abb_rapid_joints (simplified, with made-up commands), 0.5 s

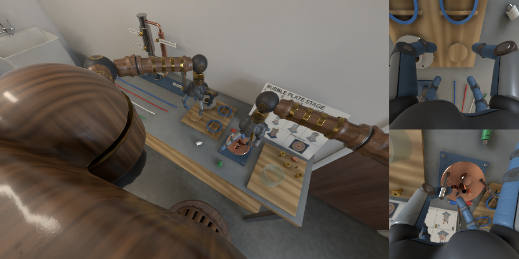R joints 18 81 -98 105 79 -84 27, 575 68 942, 0 0 -100, 49 87 0, 22, tips 0 -21 179, 145 0 159, 0 21 179, -144 0 159. L joints 70 82 -99 108 79 -84 88, 618 424 948, 0 0 -100, -65 -76 0, 117, tips 0 68 179, 68 0 179, 0 -68 179, -68 0 179. Torso joints 377. Camera 94 47 1610, 45 35 -82, 61 -79 0
T_ROB_R: MoveAbsJ [18.5,80.7,-98.4,104.7,78.6,-84.4,26.9], v10, fine, tool0;
T_ROB_R: g_MoveTo 21.8;
T_ROB_R: Set_thumb [0.0,-20.8,178.5];
T_ROB_R: Set_index [144.9,0.1,158.6];
T_ROB_R: Set_middle [-0.2,20.6,178.9];
T_ROB_R: Set_ring [-144.4,-0.1,159.1];
T_ROB_L: MoveAbsJ [70.4,82.2,-99.2,107.6,79.5,-83.7,88.1], v10, fine, tool0;
T_ROB_L: g_MoveTo 116.9;
T_ROB_L: Set_thumb [0.0,68.2,178.6];
T_ROB_L: Set_index [67.7,0.4,178.6];
T_ROB_L: Set_middle [0.2,-68.3,178.7];
T_ROB_L: Set_ring [-68.3,0.3,178.6];
Set_torso [376.6];

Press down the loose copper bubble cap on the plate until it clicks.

T_ROB_R: g_MoveTo 5.4;
T_ROB_R: Set_thumb [0.0,-13.2,179.6];
T_ROB_R: Set_index [146.0,0.2,158.0];
T_ROB_R: Set_middle [-0.2,10.6,179.1];
T_ROB_R: Set_ring [-145.3,-0.1,158.5];
T_ROB_L: g_MoveTo 117.1;
T_ROB_L: Set_thumb [0.0,67.8,179.1];
T_ROB_L: Set_index [68.1,0.3,178.6];
T_ROB_L: Set_middle [0.2,-68.6,178.7];
T_ROB_L: Set_ring [-68.7,0.3,178.6];
